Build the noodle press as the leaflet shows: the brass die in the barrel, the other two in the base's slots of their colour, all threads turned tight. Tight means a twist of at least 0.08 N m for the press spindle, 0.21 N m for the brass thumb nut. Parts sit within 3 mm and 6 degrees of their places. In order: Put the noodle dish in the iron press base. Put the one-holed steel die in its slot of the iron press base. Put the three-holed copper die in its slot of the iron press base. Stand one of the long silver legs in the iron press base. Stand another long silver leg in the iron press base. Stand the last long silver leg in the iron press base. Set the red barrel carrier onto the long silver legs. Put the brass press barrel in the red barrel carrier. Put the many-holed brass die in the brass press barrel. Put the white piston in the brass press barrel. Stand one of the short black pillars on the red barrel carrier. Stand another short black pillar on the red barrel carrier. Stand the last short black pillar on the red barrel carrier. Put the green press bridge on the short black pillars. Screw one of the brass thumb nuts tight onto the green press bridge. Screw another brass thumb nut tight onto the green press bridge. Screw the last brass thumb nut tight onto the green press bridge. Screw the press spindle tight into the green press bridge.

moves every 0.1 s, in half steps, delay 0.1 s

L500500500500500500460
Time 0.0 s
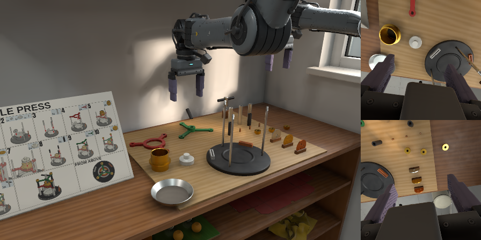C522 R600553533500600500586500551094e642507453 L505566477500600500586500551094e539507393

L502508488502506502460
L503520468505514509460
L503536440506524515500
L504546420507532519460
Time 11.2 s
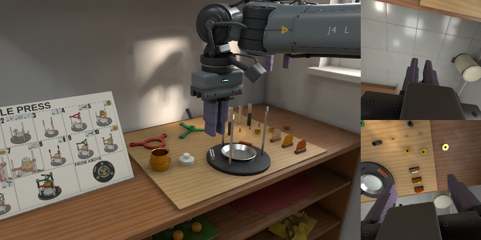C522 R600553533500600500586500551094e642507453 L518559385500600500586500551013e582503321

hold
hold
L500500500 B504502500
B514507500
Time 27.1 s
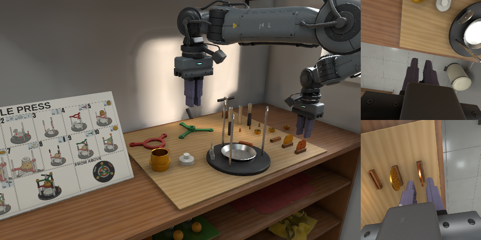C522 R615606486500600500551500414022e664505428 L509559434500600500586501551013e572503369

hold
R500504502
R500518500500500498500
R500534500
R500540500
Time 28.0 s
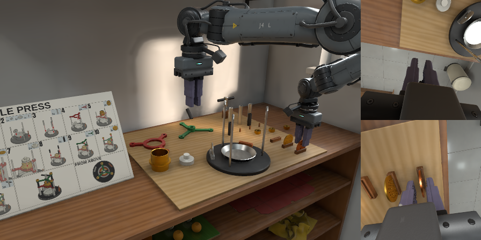C522 R615615487500600500551500414022e660507431 L509559434500600500586501551013e572503369

hold
R500502500498500500478
hold
R500500500500500500500
hold
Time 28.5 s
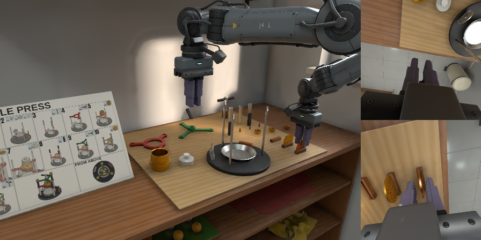C522 R615616487501600500551499414014e660507431 L509559434500600500586501551013e572503369

hold
hold
R500496502
R500478502500496500500
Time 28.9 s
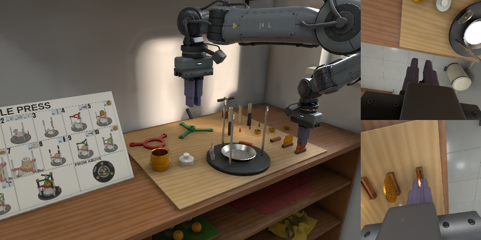C522 R615615487501600500551499414002e660507431 L509559434500600500586501551013e572503369

R496458501500486500500
R483450503502460500500
R465452507502432502500
R442464511500418500500
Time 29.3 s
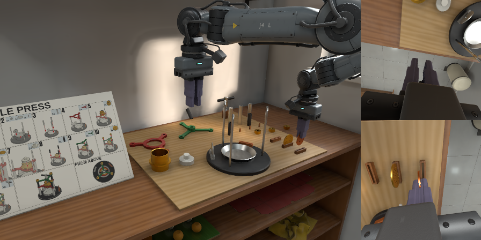C522 R613607487500600500569500427002e666506432 L509559434500600500586501551013e572503369

R421474514498412500500e520530592
R413480515498408500500
R415482513498408500500
R413482513498410502500
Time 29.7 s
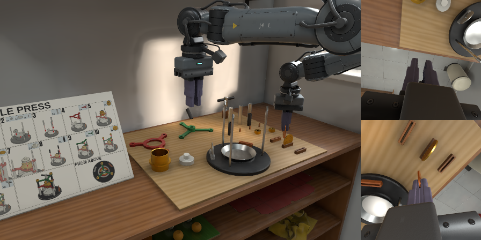C522 R596601490501600500599499487002e671512450 L509559434500600500586501551013e571504369

R411484514498410502500
R413492513500408502500
R415504513500410500500
R423518512500416500500
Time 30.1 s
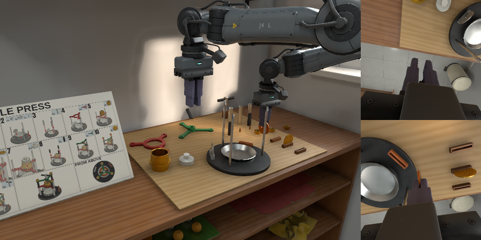C522 R577599493500600500584500554002e661516464 L509559434499600500586501551013e571503369

R431528512498424502500
R459534506498450502500
R479532503500476500500
R494520501
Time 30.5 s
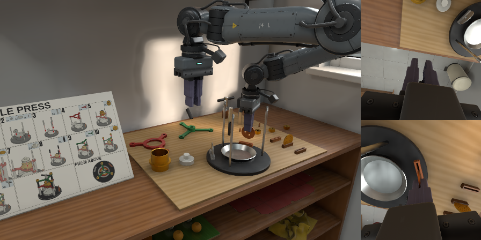C522 R565605495500600500550500587002e647516474 L509559434499600500586501551013e571503369

hold
hold
hold
R498502502489500506500
R495506503480500513500
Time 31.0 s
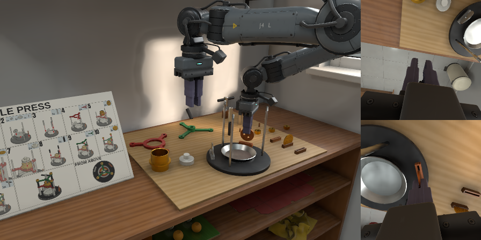C522 R564607495500600499548501587002e644516474 L509559434500600500586501551013e572503369

R497508504475500514500
R502508502478500513500
R500506502487500508500
R500506500
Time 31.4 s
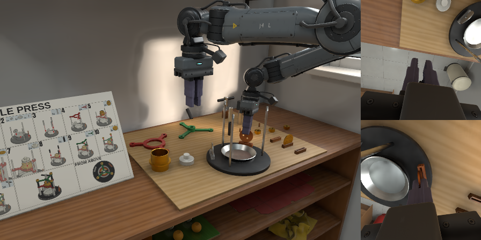C522 R564609495490598482548520586002e641516470 L509559434500600500586501551013e571503369

R500504502
R501506504
R503506505504500499500
R502506502509500495500
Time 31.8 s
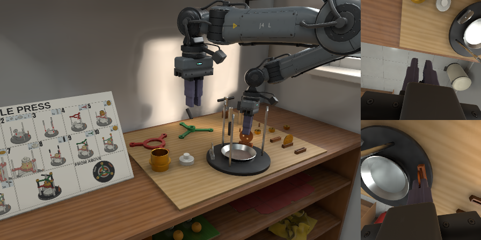C522 R564609496490598481547522585002e641516470 L509559434500600500586501551013e572503369

R501508496513500492500
R497506495518500489500
R495510495520500489500
R497516493520500491500
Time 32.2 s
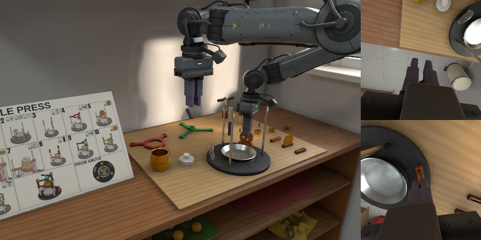C522 R564610495495599490548511587002e642516473 L509559434500600500586501551013e571504369

R499510496513500494500
hold
R500502500
hold
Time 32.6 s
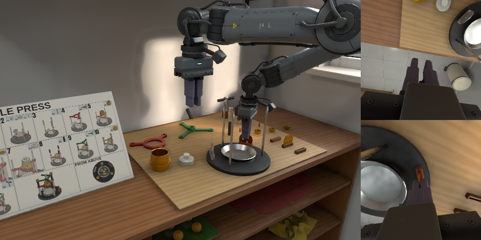C522 R563612495500600500548500588002e641516476 L509559434500600500586501551013e571503369

R500502500500500500534
hold
hold
hold
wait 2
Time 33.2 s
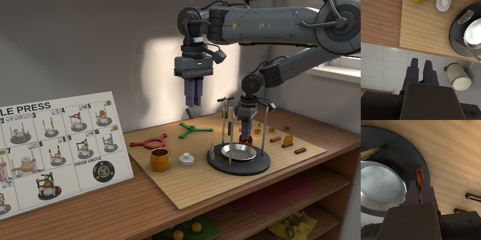C522 R563612495500600500548500588017e641516476 L509559434500600500586501551013e571504369

hold
hold
R500496500
R500476500
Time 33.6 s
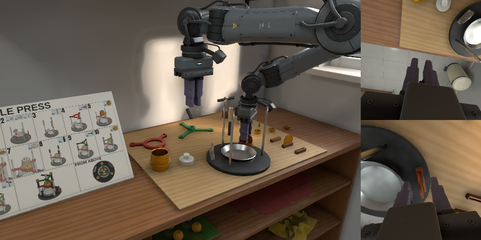C522 R563612495500600500548500588036e641516476 L509559434500600500586501551013e571504369

R501452504501500504500
R508432524506500513500
R519428547511500522500
R534444578514500525500
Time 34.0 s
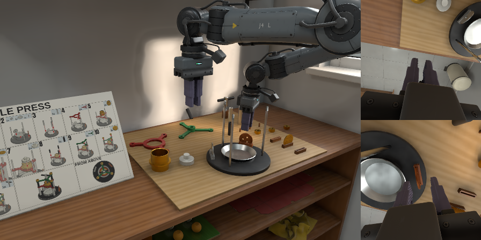C522 R564601498493600503548501588036e649516475 L509559434500600500586501551013e572504369

R545464600516502527500e580490517
R551474611516500527500
R553478612514500525500
R552478609514500525500
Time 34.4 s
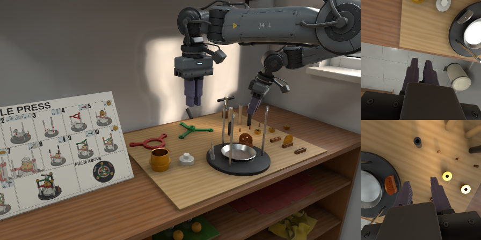C522 R576592523472595516548500587036e669514478 L509559434500600500586500551013e572503369

R550478609514500526500
R552484609514500526500
R552492609514500526500
R548504605514500525500
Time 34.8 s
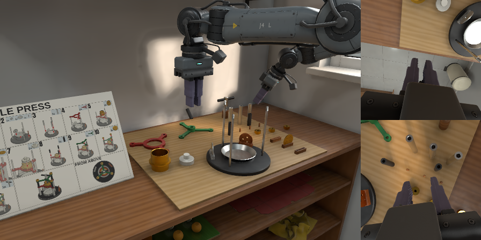C522 R585589544456587524548500588036e677511481 L509559434500600500586500551013e572503369

R544516594513500522500
R522526566510500516500
R500528540505502509500
R491518517
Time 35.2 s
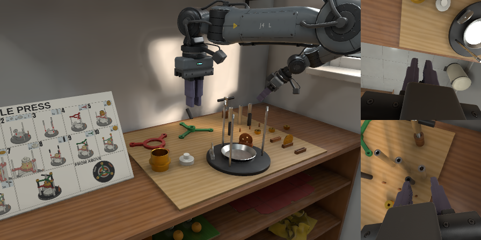C522 R592593562444577531548500588036e679509488 L509559434500600500586500551013e572503369

hold
hold
R500500500
R498502502
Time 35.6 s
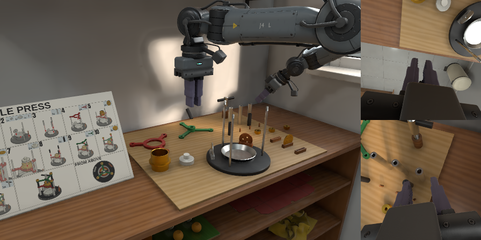C522 R592594563444577531549501587036e677510489 L509559434500600500586501551013e572503369

R487514506502500500500
R476528510502498500500
R472532512
R475528514
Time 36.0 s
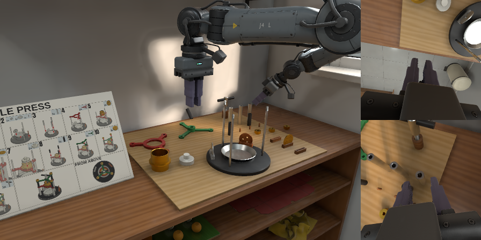C522 R588598565443576531548500588036e673510491 L509559434499600500586501551013e572503369

R480526511
R480526509
R482524509
R484522510
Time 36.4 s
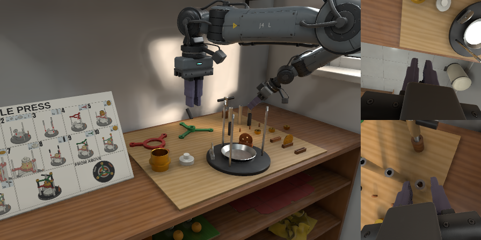C522 R583604567443576531548500588036e665511495 L509559434499600500586501551013e572503369

R491514507
hold
hold
hold
R500500500500500500464
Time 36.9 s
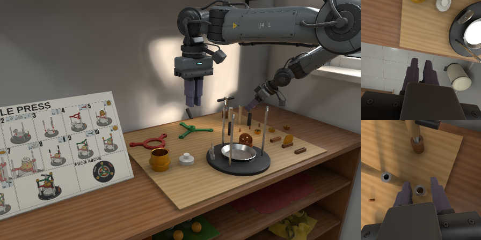C522 R582607568444576531548500588036e660511497 L509559434500600500586501551013e572503369

hold
hold
hold
hold
hold
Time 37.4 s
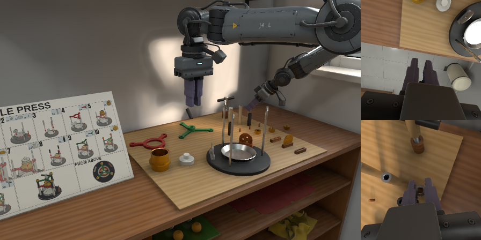C522 R582607568443576531548500588017e660511497 L509559434500600500586501551013e572503369

R502486500
R502462500
R499436494
R499420480
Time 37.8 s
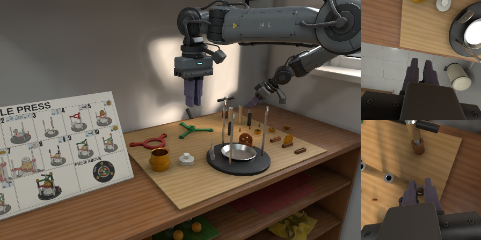C522 R582601568444577531548500588016e665511495 L509559434500600500586501551013e572503369

R495418453500500500500
R490426420
R486436397
R487442389
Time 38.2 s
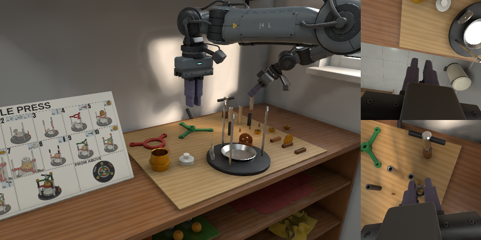C522 R581584555444577531548500588016e677511482 L509559434500600500586500551013e572503369

R487442389
R487444389
R487444389
R487444389
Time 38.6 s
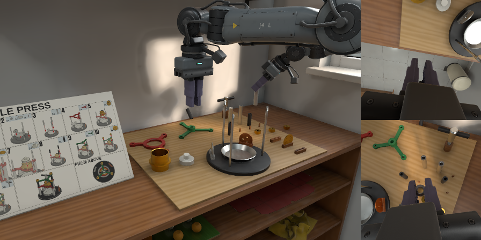C522 R578573533444577531548500588016e684509471 L509559434500600500586500551013e572503369

R487444391
R487444391
R485448386
R486454384
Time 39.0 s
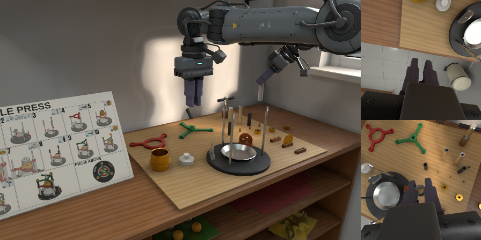C522 R576560509444577531548500588016e690506458 L509559434500600500586501551013e572503369

R488462385
R489470389500502500500
R490486411
R493508442
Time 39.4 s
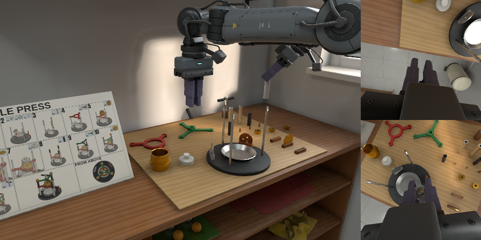C522 R573551483443576531548500588016e688502442 L509559434500600500586501551013e571503369

R496518471
hold
hold
hold
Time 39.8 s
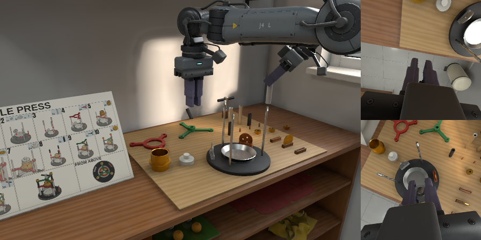C522 R572553475444577531549500587016e687501436 L509559434500600500586501551013e572503369

hold
hold
R500512500502500502500
R500524500503500505500
R500528500501500504500
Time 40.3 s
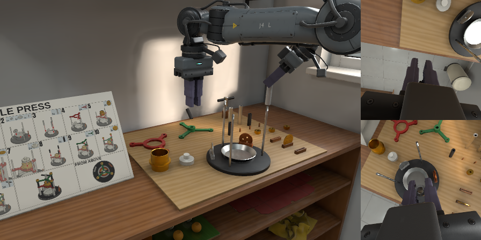C522 R572555475443576532549500587016e687501437 L509559434500600500586501551013e572503369

R500532500
R500550500
R500570500
R500586500
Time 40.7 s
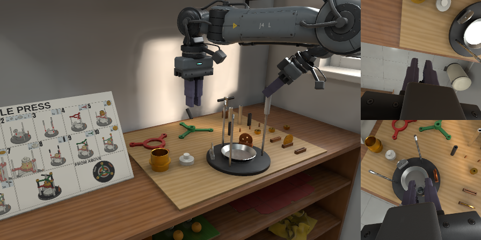C522 R572564475442575532549500587016e688502440 L509559434500600500586501551013e572503369

R500596500
R500600500
R500600500
R502592500
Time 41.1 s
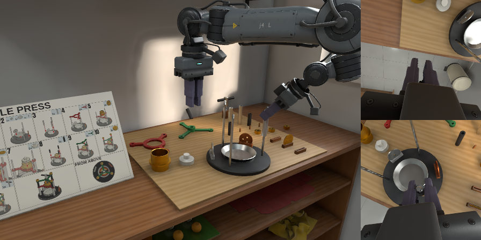C522 R572586475442575532549500587016e684505444 L509559434499600500586501551013e571503369

R502580500
R502562500
R502542500
R502520498
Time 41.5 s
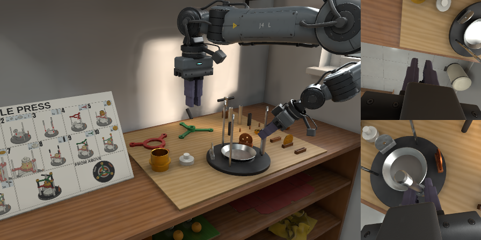C522 R572603475442575532549500587016e676509446 L509559434499600500586501551013e572503369

hold
R502504498
hold
R502504498500500498520
hold
